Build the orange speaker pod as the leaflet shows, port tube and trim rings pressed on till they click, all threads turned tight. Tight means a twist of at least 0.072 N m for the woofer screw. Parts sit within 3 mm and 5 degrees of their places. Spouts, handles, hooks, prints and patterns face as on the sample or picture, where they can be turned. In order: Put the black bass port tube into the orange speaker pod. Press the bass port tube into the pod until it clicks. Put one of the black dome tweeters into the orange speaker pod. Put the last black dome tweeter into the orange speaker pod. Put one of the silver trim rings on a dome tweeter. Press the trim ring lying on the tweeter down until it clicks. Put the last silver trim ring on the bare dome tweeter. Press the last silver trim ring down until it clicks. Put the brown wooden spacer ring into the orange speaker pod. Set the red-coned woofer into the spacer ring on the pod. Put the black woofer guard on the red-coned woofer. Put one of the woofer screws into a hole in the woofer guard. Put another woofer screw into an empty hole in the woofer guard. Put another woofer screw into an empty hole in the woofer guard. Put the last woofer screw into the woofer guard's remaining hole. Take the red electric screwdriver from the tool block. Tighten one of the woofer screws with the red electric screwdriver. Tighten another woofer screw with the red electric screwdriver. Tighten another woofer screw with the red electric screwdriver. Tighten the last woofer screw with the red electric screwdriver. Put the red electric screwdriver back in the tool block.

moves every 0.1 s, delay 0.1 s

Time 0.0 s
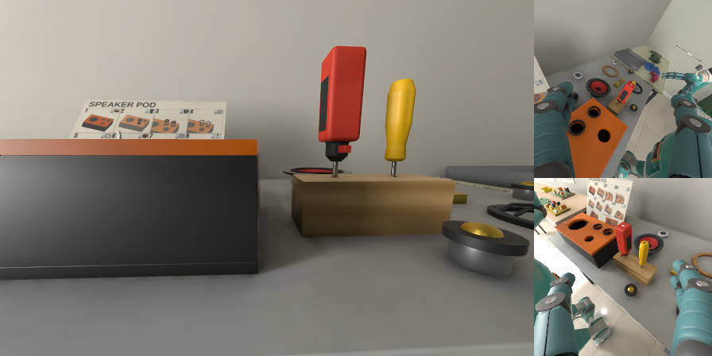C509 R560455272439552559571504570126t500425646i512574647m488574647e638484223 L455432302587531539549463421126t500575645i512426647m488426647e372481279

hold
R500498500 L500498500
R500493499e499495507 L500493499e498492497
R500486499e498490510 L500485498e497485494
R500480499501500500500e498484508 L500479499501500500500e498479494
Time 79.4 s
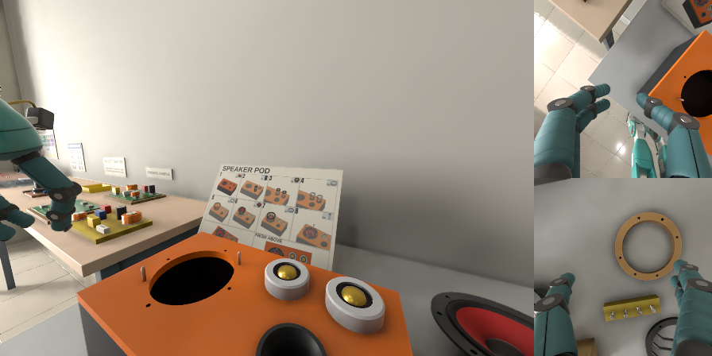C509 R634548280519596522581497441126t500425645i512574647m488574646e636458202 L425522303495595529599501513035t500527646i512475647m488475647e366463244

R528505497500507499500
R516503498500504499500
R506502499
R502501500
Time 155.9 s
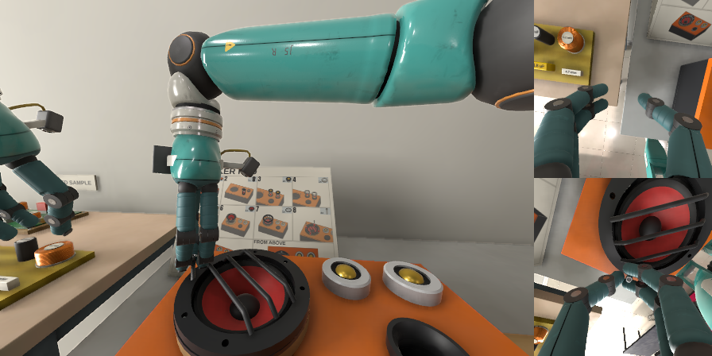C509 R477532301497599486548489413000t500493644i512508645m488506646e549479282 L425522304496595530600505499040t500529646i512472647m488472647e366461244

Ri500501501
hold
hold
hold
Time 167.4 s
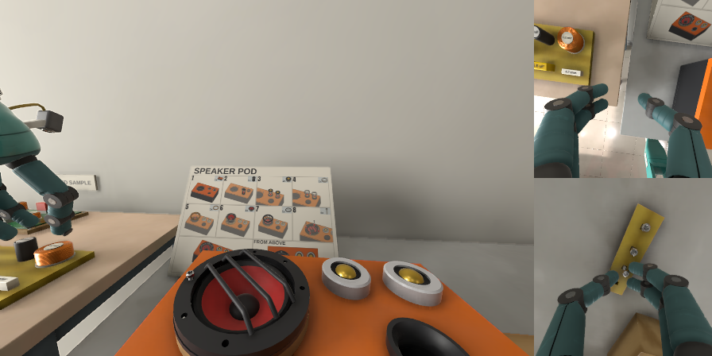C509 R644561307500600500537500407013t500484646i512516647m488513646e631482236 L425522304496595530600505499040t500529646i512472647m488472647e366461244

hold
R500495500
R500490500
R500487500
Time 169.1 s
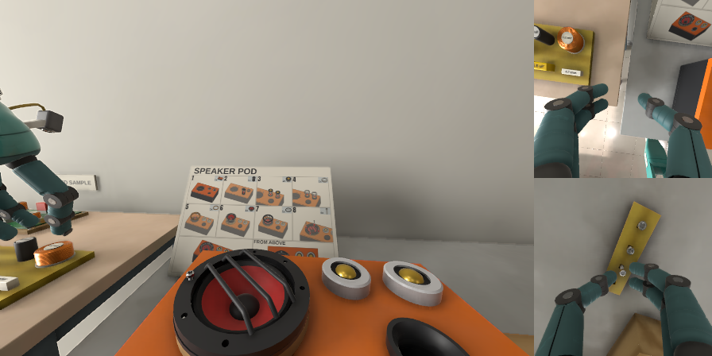C509 R644562306500600500536500407016t500483646i512516646m488515646e631481235 L425522304496595530600505499040t500529646i512472647m488472647e366461244

Rt500505500i500496500m500496500
hold
Rt500505500i500495500m500496500
Rt500501499i500499500m500499500
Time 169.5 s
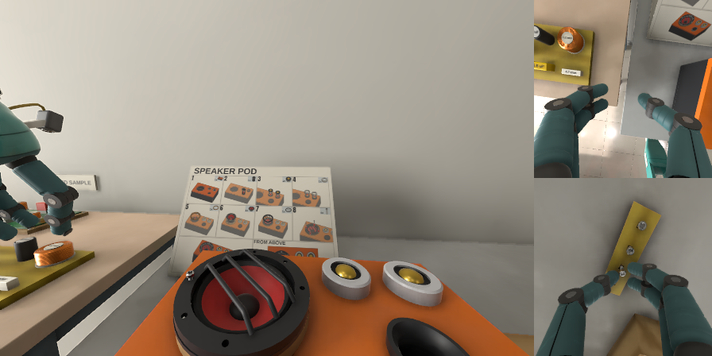C509 R644562306500600500536500407009t500487646i512514646m488513646e631481235 L425522304496595530600505499040t500529646i512472647m488472647e366461244

R500500500t500503499i500498500m500498500
Rt500501500i500498500
Rt500502500
Rt500502500
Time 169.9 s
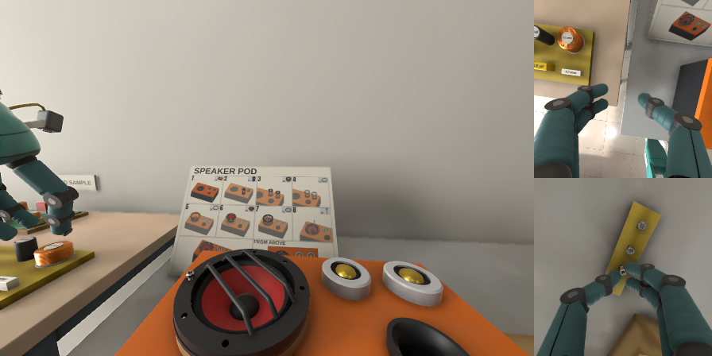C509 R644562306500600500536500407005t500489645i512511647m488511646e631481235 L425522304496595530600505499040t500529646i512472647m488472647e366461244

hold
Rt500502499i500498499m500499499
hold
hold
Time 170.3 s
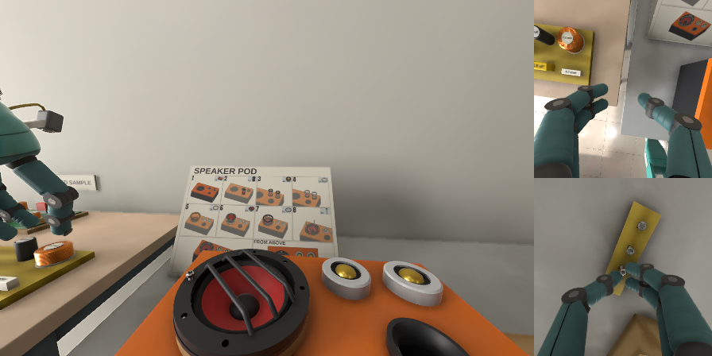C509 R644562306500600500536500407003t500490645i512511647m488510646e631481235 L425522304496595530600505499040t500529646i512472647m488472647e366461244

hold
R500497500
R500495500
R500496500
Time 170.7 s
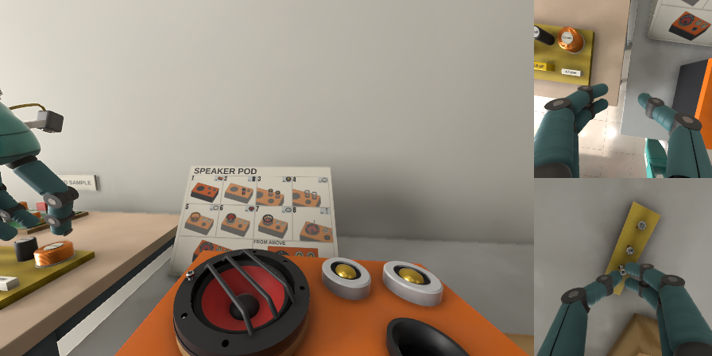C509 R644561306500600500536500407002t500490645i512511646m488509645e631481235 L425522304496595530600505499040t500529646i512472647m488472647e366461244

hold
hold
R500490500501500500500
R499480500501499500500
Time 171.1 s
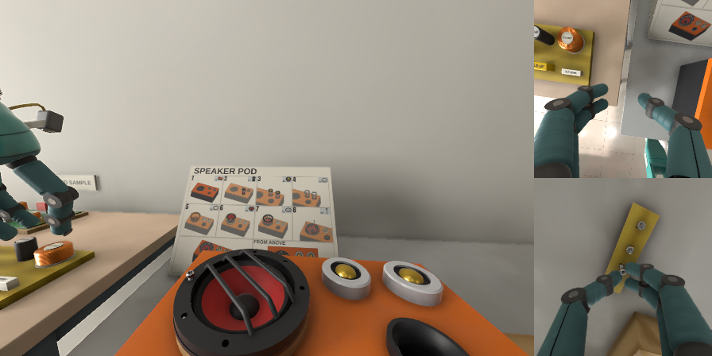C509 R644560306500600500536500407002t500490645i512511646m488509645e631481235 L425522304496595530600505499040t500529646i512472647m488472647e366461244

R496473500501499500500
R490471501501499500500
R480471504502498500500
R470475506502498500500e500483497
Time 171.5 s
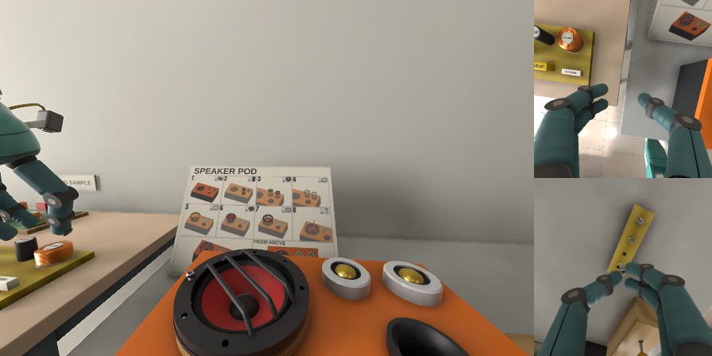C509 R641548306501600502538502407002t500490645i512511646m488509645e633475232 L425522304496595530600505499040t500529646i512472647m488472647e366461244

R459481508503497500500e499487501
R452486509504497500500
R449490510504497500500
R450489510504497500500
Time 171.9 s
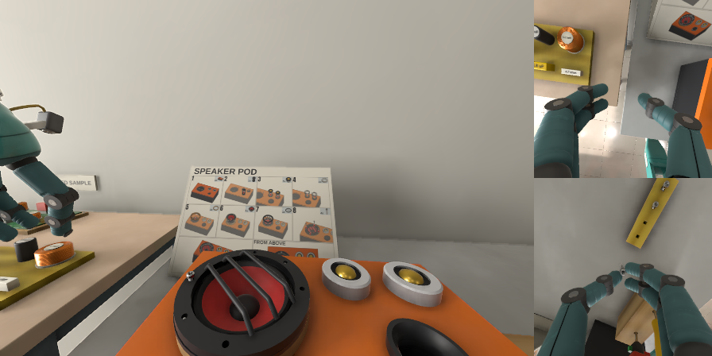C509 R622541310501600508542506409002t500490645i512511646m488509645e633471232 L425522304496595530600505499040t500529646i512472647m488472647e366461244

R450489510503496500500
R449490509503496500500
R449489508504497500500
R449489507504497500500
